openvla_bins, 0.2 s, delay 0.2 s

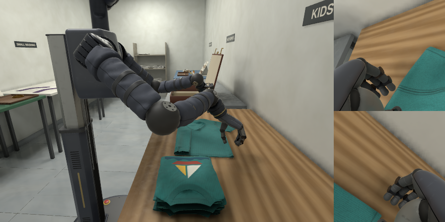R 278 130 823, 2 96 29, 100 1 -9, 32, tips 15 23 124, 21 70 125, 4 70 125, -13 70 122, -28 73 109. L 273 -6 1174, 2 96 30, -87 16 -47, 26, tips 15 -26 124, 21 -68 125, 4 -67 125, -13 -68 121, -28 -69 109. Base. Camera 443, -2 -96 -29

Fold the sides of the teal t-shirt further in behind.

118 128 127 128 128 128 85 128 128 128 128 128 128 128 128 128 128 128 128 128 128 128 128 128 128 128 128 128 70 128 128 128 128 128 128 128 128 128 128 128 128 128 128 128 139 128 128
